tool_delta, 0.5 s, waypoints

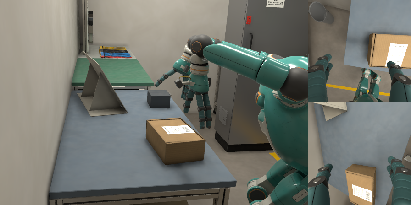R 96 383 1374, -41 90 -11, 86 43 28, 126, tips 0 -75 146, 12 74 147, -12 74 146. L 156 362 987, 0 100 -1, -32 1 95, 126, tips 0 75 145, 12 -74 147, -12 -74 146. Base. Camera 566, 1 31 95, 100 -5 0

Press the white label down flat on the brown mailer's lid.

done
